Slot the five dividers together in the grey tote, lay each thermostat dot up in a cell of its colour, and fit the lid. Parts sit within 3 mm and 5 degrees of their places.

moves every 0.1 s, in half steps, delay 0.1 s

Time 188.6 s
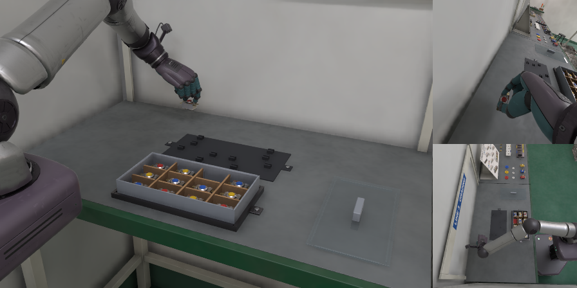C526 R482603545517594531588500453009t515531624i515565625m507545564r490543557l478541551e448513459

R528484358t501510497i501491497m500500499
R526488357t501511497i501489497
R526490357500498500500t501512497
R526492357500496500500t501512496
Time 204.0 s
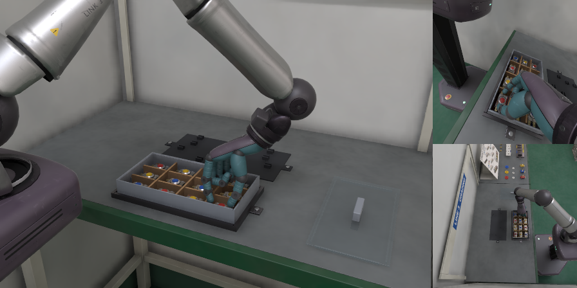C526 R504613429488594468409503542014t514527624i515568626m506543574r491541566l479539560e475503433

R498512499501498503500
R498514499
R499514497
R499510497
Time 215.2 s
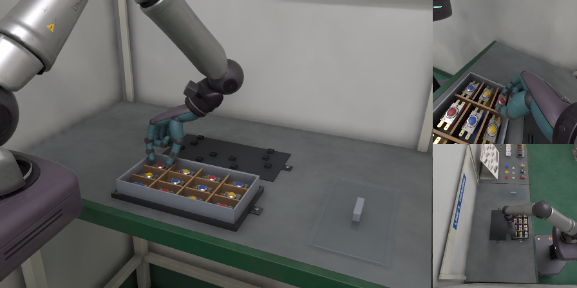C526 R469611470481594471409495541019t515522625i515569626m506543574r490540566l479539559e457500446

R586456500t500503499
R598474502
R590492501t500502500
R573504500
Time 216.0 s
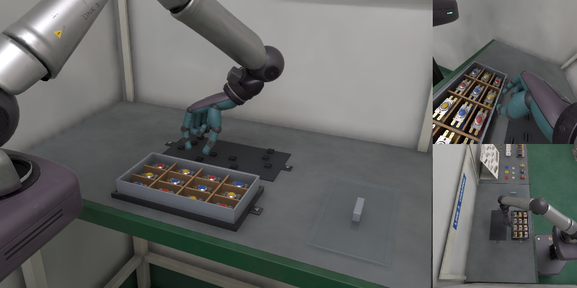C526 R490605470481594471409495541016t515525624i515568625m506543574r490541566l479539559e465506444

hold
Rt500499501i500502501m500500501
Rt500492502i500511502m499501510
Rt500479502i501523502m498514535
Rt500470499i504529499m499537546
Rt500472497i507522498m499557537
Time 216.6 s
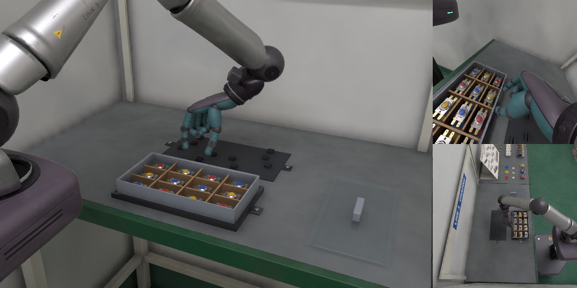C526 R490605470481594471409495541042t515510627i516586628m505549600r490541566l479539559e465506444

Ri507514497m502543516
Rm502525501
Rm501511499
hold
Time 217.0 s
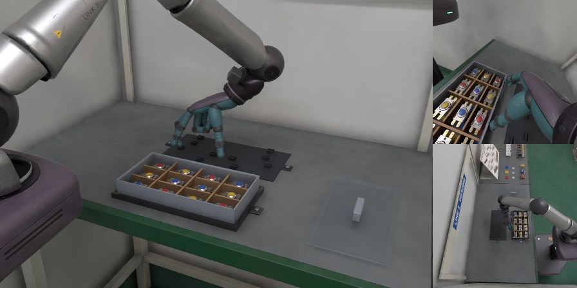C526 R490605470481594471409495541096t515488623i523605625m506601625r490541566l479539559e465506444

hold
Rm500501500
hold
R500500500
Re508498496
Re509496499
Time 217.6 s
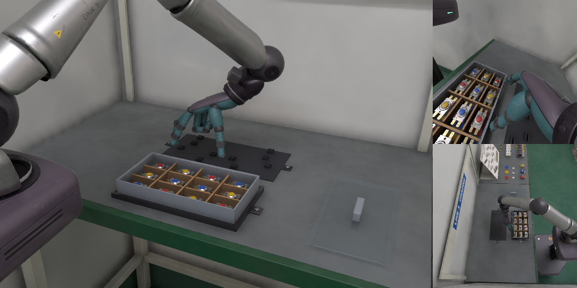C526 R490605470481594471409495541096t515488623i523605624m506606625r490541566l479539559e465506444

R499500497e510492501
Re509490505
Re510488507
Re512486510
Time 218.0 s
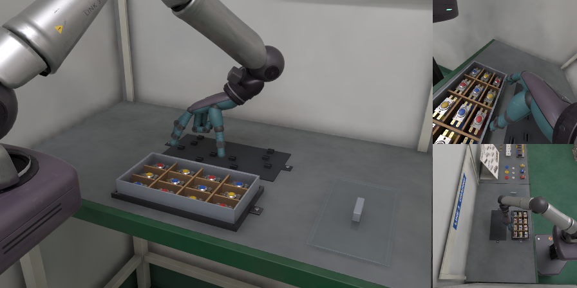C526 R490605470481594471409495541096t515488623i523605624m506606625r490541566l479539559e467505444

Re513484511
Re513482512
Re515482513
Re515482513
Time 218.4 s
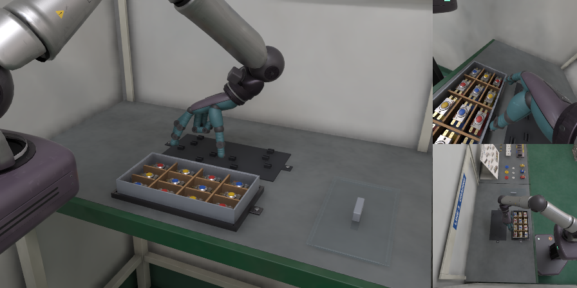C526 R490605470481594471409495541096t515488623i523605624m506606625r490541566l479539559e468502446

Re515482511
Re515484511
Re513484511
Re513484511
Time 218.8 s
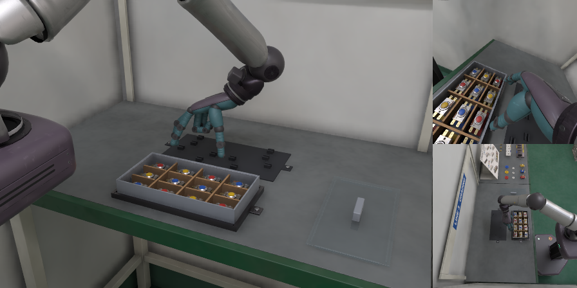C526 R490605470481594471409495541096t515488623i523605624m506606625r490541566l479539559e471498448

Re514486509
Re512486508
Re510490507
Re509490505
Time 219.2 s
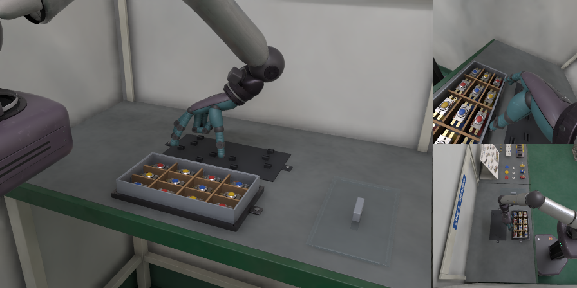C526 R491605470481594471409495541096t515488623i523605624m506606625r490541566l479539559e473496449

R498498499
Re506494502
R499496497
R499496497
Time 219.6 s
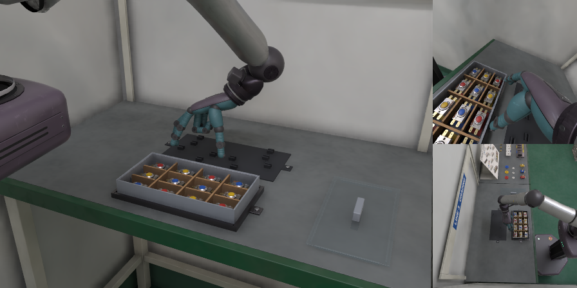C526 R490605470481594471409495541096t515488623i523605624m506606625r490541566l479539559e474495450

hold
hold
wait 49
R498498493500510500500t500506501i500496501m500497500
R498496487503520499500t500517502i500486501m500488500
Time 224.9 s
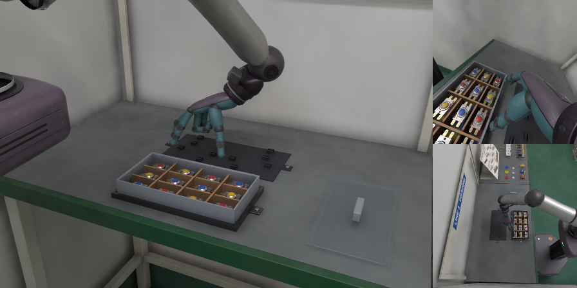C526 R490605470481594471409495541096t515488623i523605624m506606625r490541566l479539559e474494450

R497494476503532497500t500516501i500486501m500488500
R497492470503540497500t500512500i500490500m500488500
R498490466503546497500t500510500i501490500m500488500
R499490464504550495500t500514500i500490500m500488500
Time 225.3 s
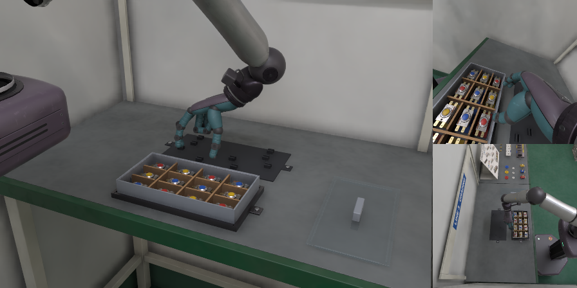C526 R490604468478594475416495554072t515505625i523590626m506593625r490541566l479539559e475490447

R501490465504550495500t500514500i500490500m500488500
R501492463504550495500t500511500i500489500m500488500
R503492463504550495500t500509500i500488500m500488500
R505492464504550495500t500500499i500498500m500499500
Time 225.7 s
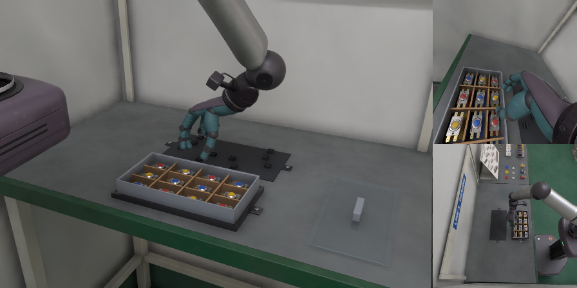C526 R490603462475595483434496575042t515520625i524577626m506577625r490541566l479539559e477483441

R505490464502550494500t500506499i500497499m500497499r500500499l500500499
R507492464502552494500t500499500i500497500m500499500r500499500l501500500e512464456
R506492466502550494500t500504499i500494499m500495499r500500499
R509492465502550494500t501507499i500494499m500495499r500500497l500500498
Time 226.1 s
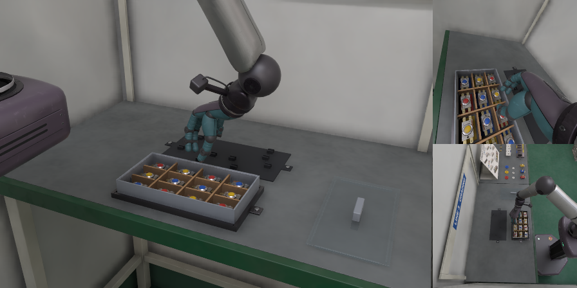C526 R491602457474596492458496590031t515525624i524571625m506572625r490540565l479539559e478477435

R509492465500550494500t500500501i500499500m501500500r500500501l500500501
R511492466500550494500t500502500i500499500m500499500r500500501l500501500
R512494468500550494500t500498500i500501500l500500501
R514494469500550494500t500499500m500498500
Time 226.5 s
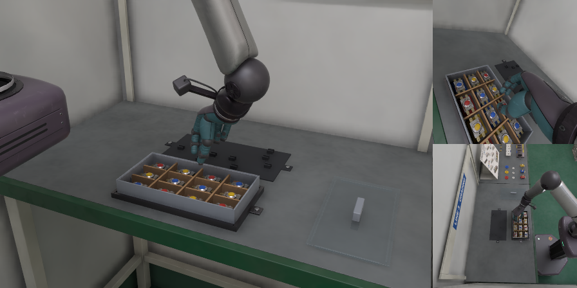C526 R493601452476597500485497599026t515527624i524567625m506569625r490540566l479539559e480472428

R514494469499550496500m500499501
R516494469499552496500
R515494471497552495500
R517496472497550495500
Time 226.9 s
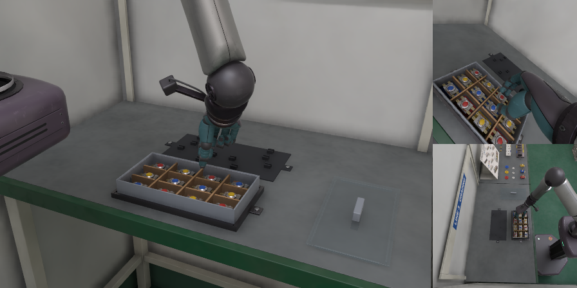C526 R496600447480598507517497599026t515526624i524567625m506568626r490540566l478539559e480467422

R517496472497550495500
R519496473497550495500
R519496474495550494500
R520496475495550494500
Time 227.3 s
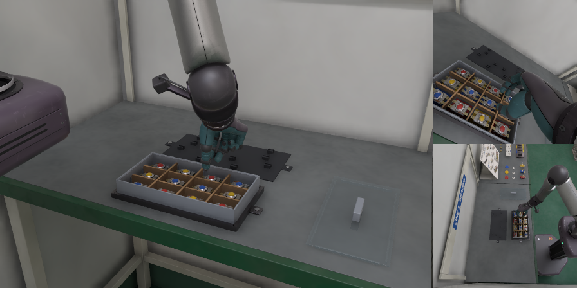C526 R499600444484598510540497591026t515526624i524567625m506568626r490540566l478539559e479466420

R522496478495550494500
R522498478495550494500
R524498478495550496500
R524498478495550496500
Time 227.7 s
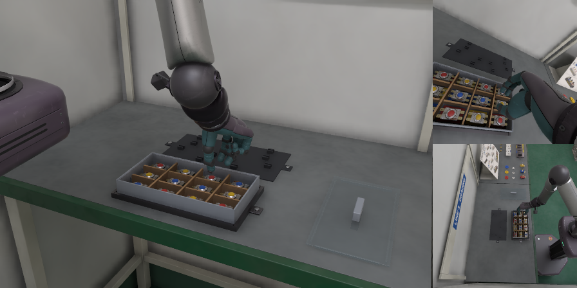C526 R503599440490599511564498577026t515526624i524567625m506568626r490540566l478539559e477464421

R525498481495550496500
R525498481495550496500
R526498483495552496500
R526498483494552498500
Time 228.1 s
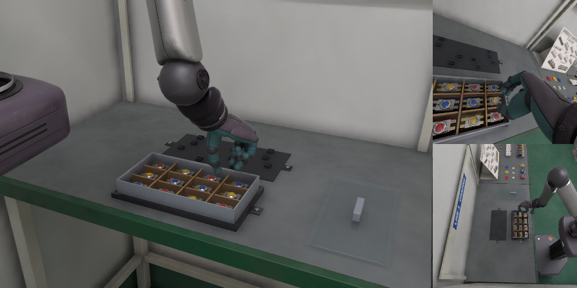C526 R508599437495599510585499553026t515526624i524567625m506568626r490540566l478539559e473463427

R526498485494550498500
R528498486494550498500
R528498486494550498500
R530500486494550498500
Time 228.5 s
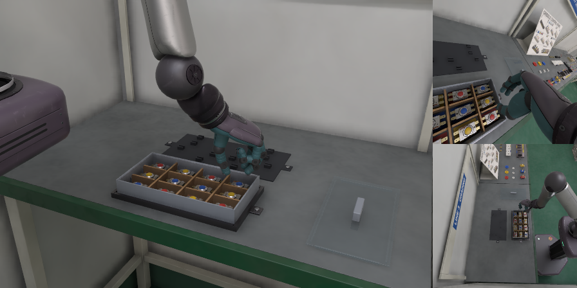C526 R512599434499600508596499527026t515526624i524567625m506568626r490540566l478539559e468464434

R529500488494550500500
R529500488494552500500
R529500488494552500500
R529500488494550500500
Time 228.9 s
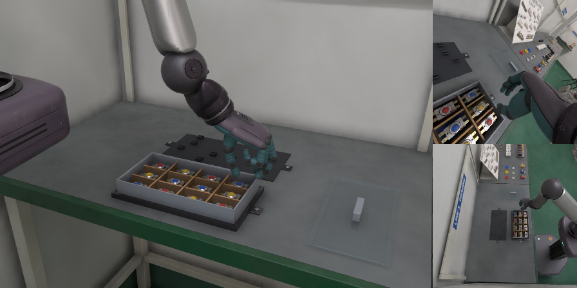C526 R517599432500600505600500502026t515526624i524567625m506568626r490540566l478539559e463466440

R530500491494550500500
R534500492494548500500
R547502490496544501500
R569504486497536501500
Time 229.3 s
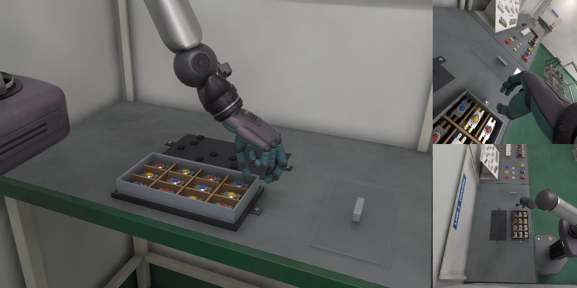C526 R522600431501600502597500474026t515526624i524567625m506567626r490540566l478539559e454472452

R598508483497524501500
R615512480
R591510485
hold
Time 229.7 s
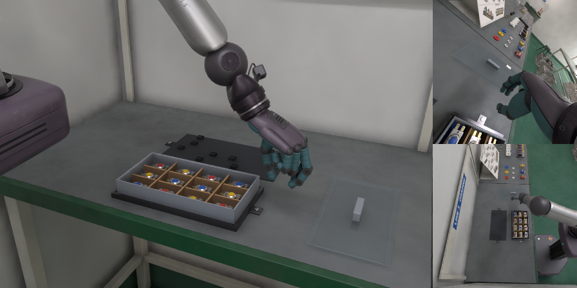C526 R535601429500600500591500459026t515526624i524567625m506567626r490540566l478539559e456481456

R518500495
hold
hold
hold
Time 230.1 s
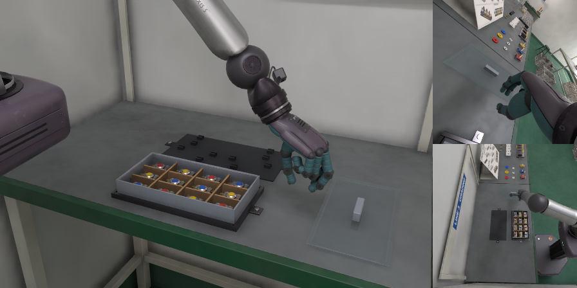C526 R542602427500600500591500458026t515526624i524567625m506567626r490540566l478539559e461484455

R545506497
R589514497
R626522498
R637528499
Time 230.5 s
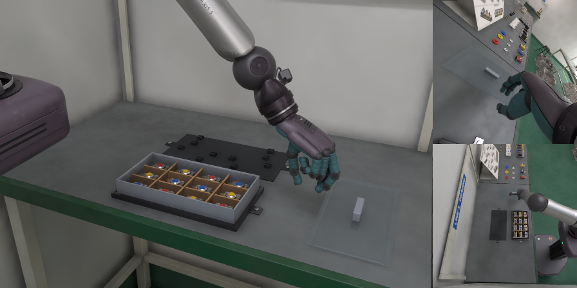C526 R547603427500600500591500458026t515526624i524567625m506567626r490540566l478539559e464486454

R618530504
R593530504
R556522503
hold
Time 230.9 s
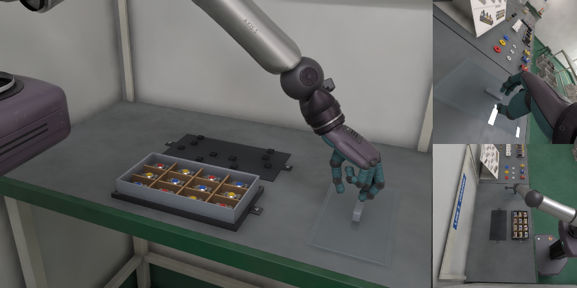C526 R568608428499600500591500458026t515526624i524567625m506567626r490540566l478539559e476498450

hold
hold
R498498499
hold
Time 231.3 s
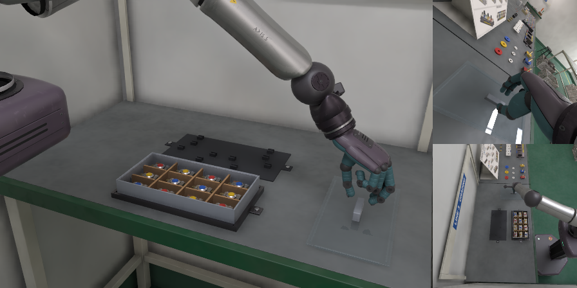C526 R571609428500600500591500458026t515526624i524567625m506567626r490540566l478539559e478501449

R497508501
R497526503
R497540503
R497544503
R497538501
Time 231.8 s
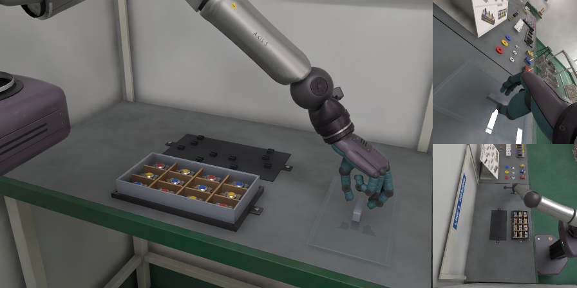C526 R571612429500600500591500458026t515526624i524567625m506567626r490540566l478539559e478504449

R498524499
R498512499
hold
hold
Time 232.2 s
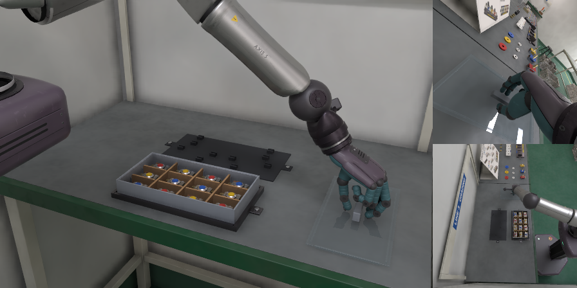C526 R571618429500600500591500458026t515526624i524567625m506567626r490540566l478539559e479508450

Rt500504500i500497500m500494499
hold
Rt500504500i500497501m500495500
Rt500504500i500497500m500496500
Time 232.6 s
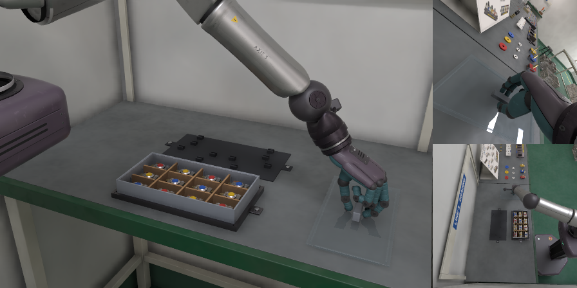C526 R571618429500600500591500458018t515530624i524564625m506562625r490540566l478539559e479508450

Ri500496500m500496500
Rt500504500i500495500m500495500
Rt500504500i500496500m500501500
Rt500499500i500495500
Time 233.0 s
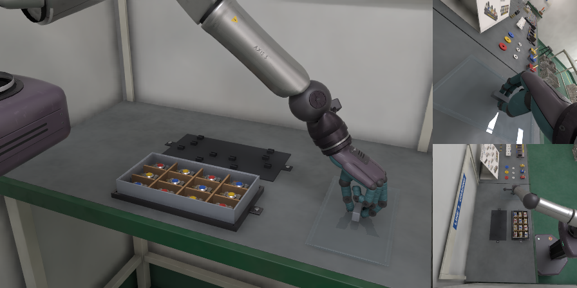C526 R571618429500600500591500458012t515532625i524560625m506559626r490540566l478539559e479508450

hold
R499500497t500505498i499498499m500496499
Rt501512497i499497498m500494498r500500498l501500498
Rt501515496i499496498m500493498r500500497
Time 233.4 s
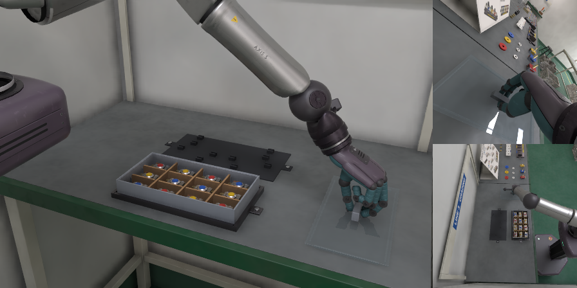C526 R571618429500600500591500458011t515532624i524558625m506559625r490540566l478539559e479508450

R499496497t501513496r500500497l501501497
R498488499t501511497r500500497
R498478499r500500497l501500498
R498460499r500500497l500500498
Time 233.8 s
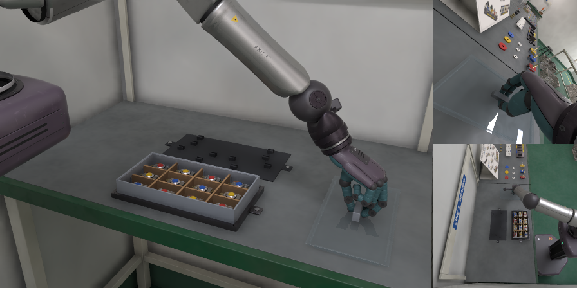C526 R571617429500600500591500458010t515534624i524559625m507559625r490540562l479540556e479508450

R498448499
R498440499r500501497l500500498
R498442499
R498458499m499494497r500501498l500501498
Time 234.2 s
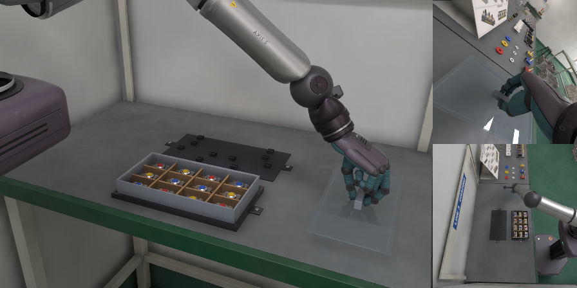C526 R571610429500600500591500458010t516534624i524559625m507559625r490541559l479540553e477503450

hold
hold
Rr499501499l500501499
hold
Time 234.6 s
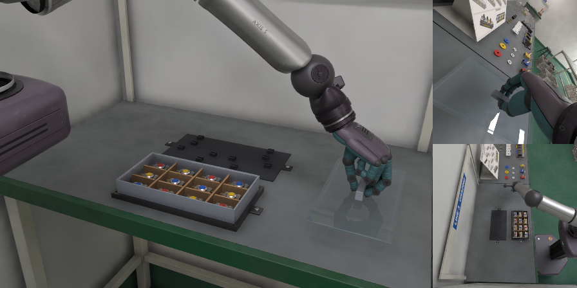C526 R571606429500600500591500458010t516534624i524559625m506558625r490541557l478541552e477499449

hold
R487484500500490500500r500501499
R473472504500480500500
R451462508500468500500
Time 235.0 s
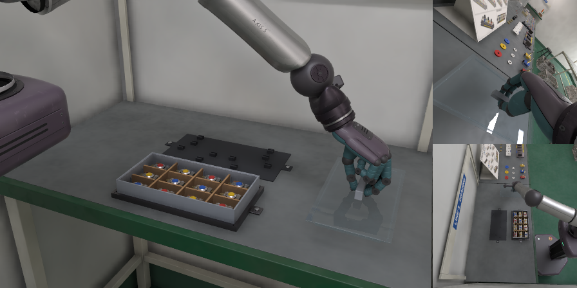C526 R570605429500600500592500461010t516534624i524559625m506558625r490542556l478542551e476498449

R431462514500458500500
R415466517500452500500
R405472522502450501500
R402476524502448501500
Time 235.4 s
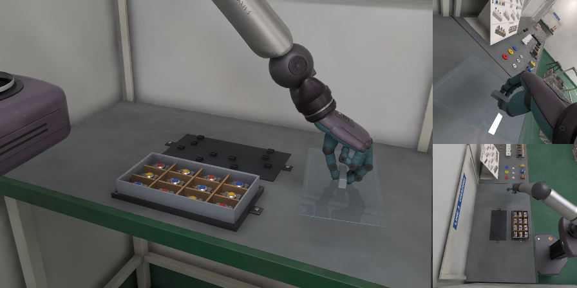C526 R560600431500600499598500482010t516534624i524559625m506558625r490543556l478542551e476483442

R402478526502448501500
R402480524500448500500
R402482524500448500500
R402484524502448501500
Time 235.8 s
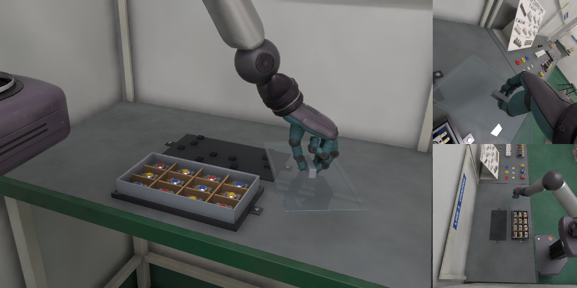C526 R544597435500600499599500511010t516534624i524559625m506558625r490543556l478542551e476468429

R402486524502448501500
R402488524502448501500
R402488524502448501500e496472455
R400490523502448501500e496476461
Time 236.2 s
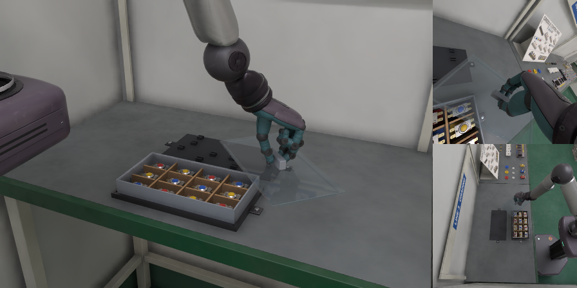C526 R529595439500600500592500539010t516534624i524559625m506558625r490543556l478542551e476461418

R401492521500450500500e494480465
R401492521500450500500e496482465
R401492521499450502500e496484467
R401492521501448503500e498488474
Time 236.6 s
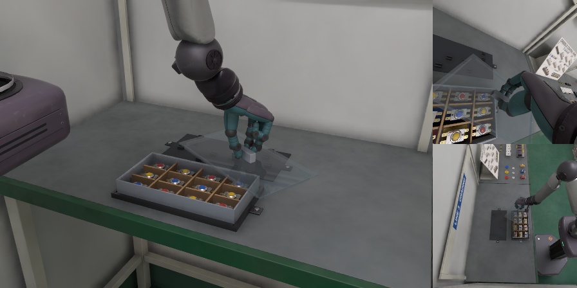C526 R513594443501600500577500563010t516534624i524559625m506558625r490543556l478542551e475457413

R401494521501448503500e498490479
R401498521502448501500t499511496e499494485
R404500520500450500500e499496489
R417502518500456500500e501500496
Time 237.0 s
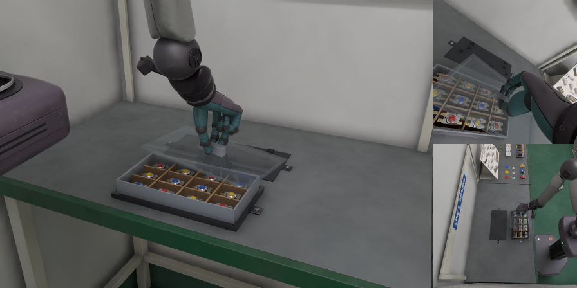C526 R497593447500600500556500583010t515534624i524559625m506558625r490543556l478542551e474455410

R433502514500464500500e503502499
R457502510
R475500505502488501500
hold
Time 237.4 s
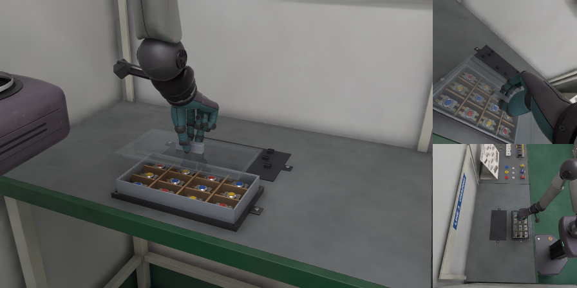C526 R487594449501600500539500592010t515534624i524559625m506558625r490543556l478542551e474455410

hold
hold
Rt501511497m500493497
R501514496
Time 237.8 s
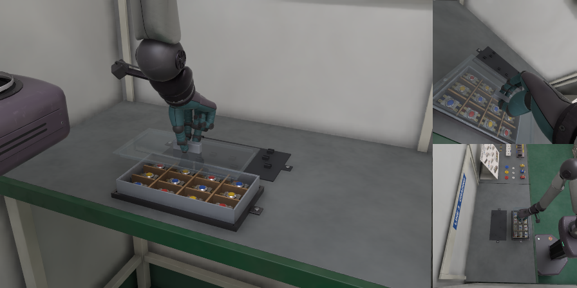C526 R486594450500600500538500592010t515534624i524559625m506558625r490543556l478542551e474456409

R501542496
R499562496
R499564497
R499552496
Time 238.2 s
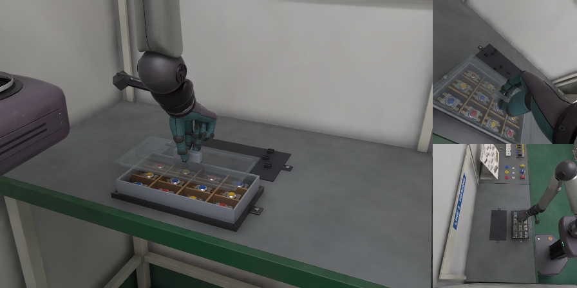C526 R487600449500600500538500592010t515534624i524559625m506558625r490543556l478542551e478460412

R499536497
R499524497500500500500
R499518497
R499516497
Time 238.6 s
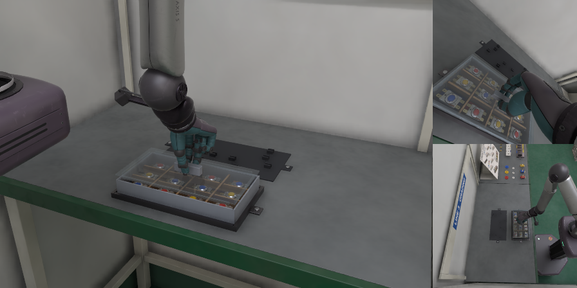C526 R487607449500600500538500592010t515534624i524559625m506558625r490543556l478542551e483467416

R498516499
R498516499
R499516497
R499514497
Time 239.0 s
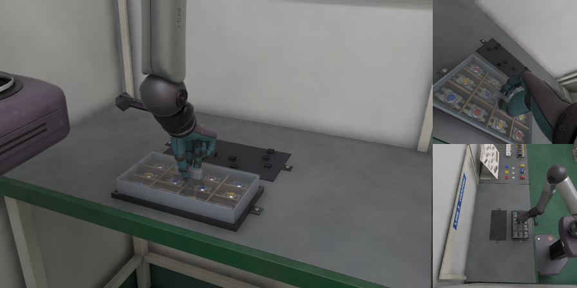C526 R487609449500600500538500592009t515534624i524559625m506558625r490543556l478542551e484470418

hold
Rm500495498
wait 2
R499504497
R499500497t500508498i499496499m499496499
R499498497t500503500i500499500m500499500
